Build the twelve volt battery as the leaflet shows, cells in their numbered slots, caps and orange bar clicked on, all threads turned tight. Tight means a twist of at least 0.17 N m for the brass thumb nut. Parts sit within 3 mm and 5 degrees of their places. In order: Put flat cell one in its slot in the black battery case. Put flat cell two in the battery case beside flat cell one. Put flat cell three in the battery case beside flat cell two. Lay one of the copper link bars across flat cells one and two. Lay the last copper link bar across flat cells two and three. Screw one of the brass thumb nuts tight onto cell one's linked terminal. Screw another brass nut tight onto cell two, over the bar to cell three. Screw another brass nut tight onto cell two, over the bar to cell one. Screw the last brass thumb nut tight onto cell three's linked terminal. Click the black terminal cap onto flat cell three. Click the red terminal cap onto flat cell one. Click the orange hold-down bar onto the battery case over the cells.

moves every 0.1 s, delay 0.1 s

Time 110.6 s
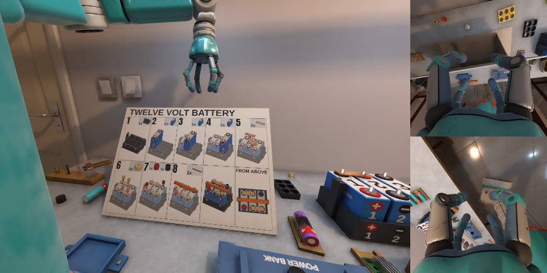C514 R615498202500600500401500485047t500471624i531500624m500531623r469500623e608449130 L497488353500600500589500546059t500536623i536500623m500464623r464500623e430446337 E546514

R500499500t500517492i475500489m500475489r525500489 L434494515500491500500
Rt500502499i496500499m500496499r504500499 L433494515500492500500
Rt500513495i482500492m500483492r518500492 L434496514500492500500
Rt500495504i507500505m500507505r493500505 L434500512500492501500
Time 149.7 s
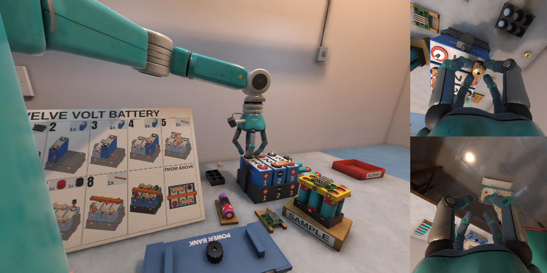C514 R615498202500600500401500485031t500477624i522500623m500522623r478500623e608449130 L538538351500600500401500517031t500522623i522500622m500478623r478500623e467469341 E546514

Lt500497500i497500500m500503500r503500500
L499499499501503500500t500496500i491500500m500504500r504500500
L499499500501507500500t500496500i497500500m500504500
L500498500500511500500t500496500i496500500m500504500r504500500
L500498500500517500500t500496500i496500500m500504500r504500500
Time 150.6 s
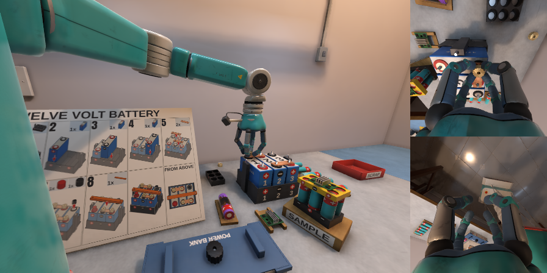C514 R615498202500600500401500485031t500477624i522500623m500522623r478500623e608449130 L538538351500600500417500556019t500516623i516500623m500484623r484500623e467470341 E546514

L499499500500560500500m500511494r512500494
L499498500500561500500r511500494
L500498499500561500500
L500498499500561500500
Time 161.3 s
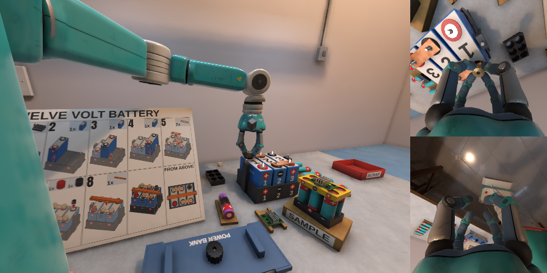C514 R615498202500600500401500485031t500477624i522500623m500522623r478500623e608449130 L538539351500600500407500463017t500515623i515500622m500485622r485500623e466475342 E546514

Li489501494m501510495r513501493
Li489501494m501510495r513501493
Lt500493497i491501496m501508497r510501495
L500497499500497500500t500498499i497500499m500503499r504500499
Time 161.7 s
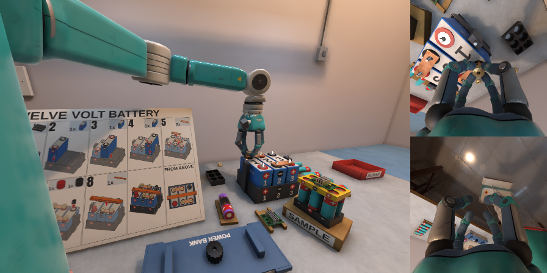C514 R615498202500600500401500485031t500477624i522500623m500522623r478500623e608449130 L538539351500600500403500475017t500515623i515500622m500485622r485500623e466475342 E546514

L500497499500494500500t500501500i501500500m500499500r499500500
L499497499500489500500t500502500i502500500m500498500r498500500
L499497500500483500500t500503500i503500500m500497500r497500500
L499498500500473500500t500503500i504500500m500496500r497500500e501497500
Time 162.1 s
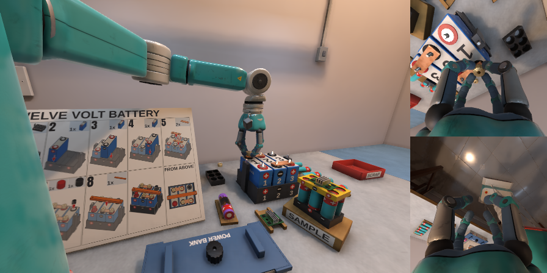C514 R615498202500600500401500485031t500477624i522500623m500522623r478500623e608449130 L538538351500600500407500463021t500518623i517500623m500483622r483500624e466475342 E546514

L499499500500463500500t500503500i503500500m500497500r496500500
L499499499500452500500i502500500
L499499499500444500500t500502500i502500501m500498501
L499499500500440500500
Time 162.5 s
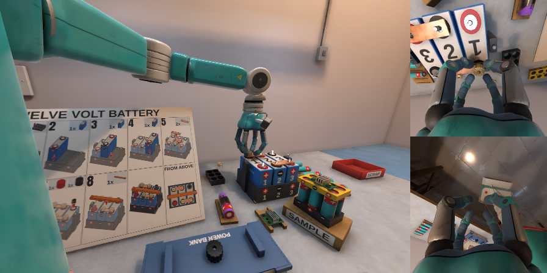C514 R615497202500600500401500485031t500477624i522500623m500522623r478500623e608449130 L538538351500600500444500417028t500521623i520500623m500480622r479500624e466474342 E546514

L499499500500440500500r499500500
L499499499500440500500i501500500m500499500
L499499499500439500500e501497500
L499499499500439499500
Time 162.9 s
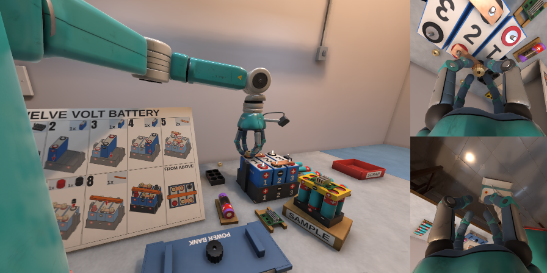C514 R615497202500600500401500485031t500477624i522500623m500522623r478500623e608448130 L538538351500600500529500404030t500522623i522500623m500478623r478500624e466474342 E546514

L500498500500440499500
L500498500500439500500
L499499499500439500500
L499499499500440500500
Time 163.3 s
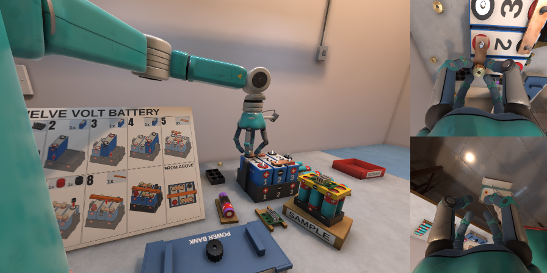C514 R615497202500600500401500485031t500477624i522500623m500522623r478500623e608448130 L538537351500600500593500463031t500522623i522500623m500478623r478500624e466472341 E546514

L499498500500440500500
L500498500500439500500e501494499
L500499499500439500500
L500499499500439500500
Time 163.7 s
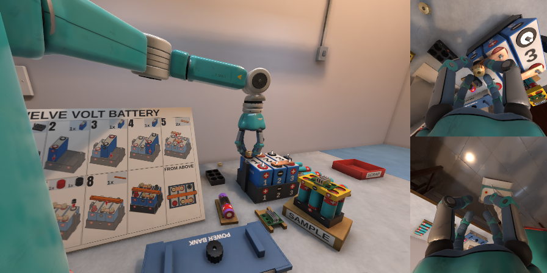C514 R615498202500600500401500485031t500477624i522500623m500522623r478500623e608449130 L538538351500600500587500549031t500522623i522500623m500478623r478500624e466472341 E546514

L499500499500440500500
L499498500500439500500
L499498500500439500500
L499498500500440500500
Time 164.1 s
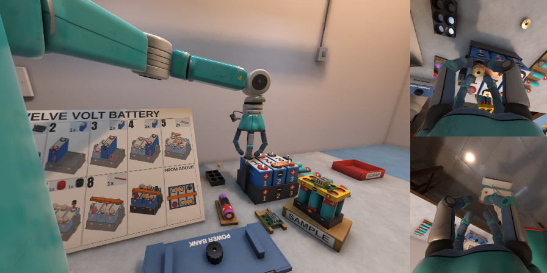C514 R615498202500600500401500485031t500477624i522500623m500522623r478500623e608449130 L538539351500600500516500599031t500522623i522500623m500478623r478500624e467471341 E546514

L500498499500440500500
L500498499500439500500
Re500501500 L500498499500439500500e501494499
L499499499500439500500
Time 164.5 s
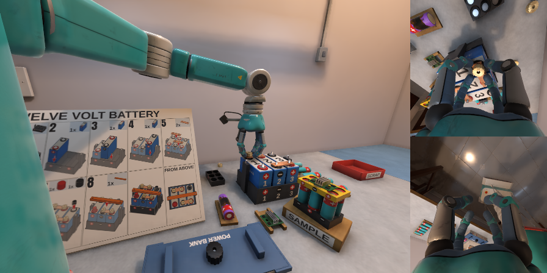C514 R615498202500600500401500485031t500477624i522500623m500522623r478500623e608449130 L538539351500600500442500582031t500522623i522500623m500478623r478500624e467471341 E546514

L499499500500443500500
L499498500500464500500
L499498500500486500500
hold
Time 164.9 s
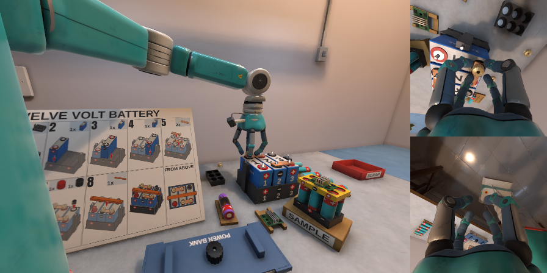C514 R615498202500600500401500485031t500477624i522500623m500522623r478500623e608449130 L538538351500600500402500519031t500522623i522500623m500478623r478500624e467468341 E546514

L500499499
L500499499500501500500t500495500i496500500m500504500r505500500
L500499499500503500500i495500500m500505500r506500500
L499499499500506500500t500495500i495500500m500505500r506500500
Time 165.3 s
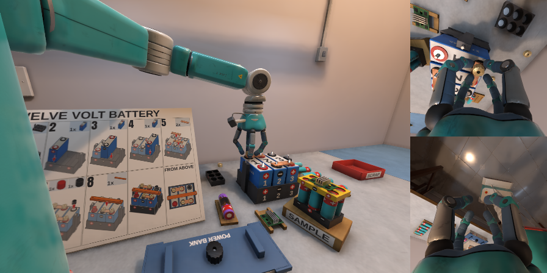C514 R615498202500600500401500485031t500477624i522500623m500522623r478500623e608449130 L538538351500600500402500519027t500519623i521500623m500480623r480500624e467469341 E546514

L499499499500511500500t500495500i494500500m500505500r505500500
L499499500500517500500t500497499i496500499m500504499r505500498
L500499500500527500500t500494497i491500496m500509496r510500495
L500499500500537500500t500491495i487500493m500514493r515500492
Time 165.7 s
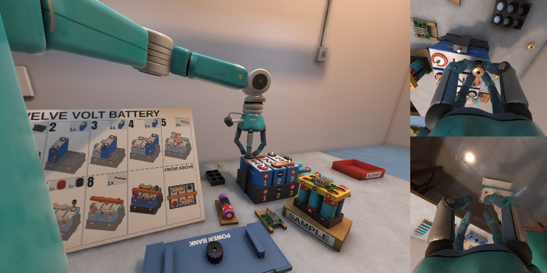C514 R615498202500600500401500485031t500477624i522500623m500522623r478500623e608449130 L538538351500600500406500534020t500516624i517500624m500483624r484500624e467469341 E546514

L500498499500548499500t500491495i487500493m500513493
L499498499500556499500i487500493m500513493
L499498499501560500500m500513493
L500498499501560500500t500491495i487500493r515500492
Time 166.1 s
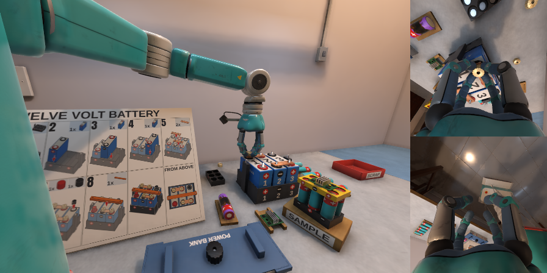C514 R615498202500600500401500485031t500477624i522500623m500522623r478500623e608449130 L538539351500600500447501585017t500515623i515500623m500484623r485500623e467470341 E546514

L500498499500561500500m500514493
L499498500500562500500i486500493
L499498500500561500500
L499498499501561500500
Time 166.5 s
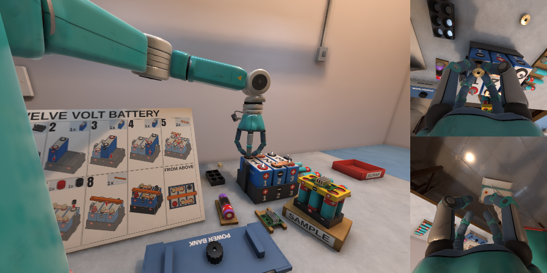C514 R615498202500600500401500485031t500477624i522500623m500522623r478500623e608449130 L538539351500600500544500590017t500515622i515500623m500485623r485500623e467472341 E546514

L499498500501560500500i486500492m500515492r516500491
L499497500500561500500t500490495i485500492e499498500
L499497500500560500500
L499497500500561500500t500489494i484500491m500516491r517500490
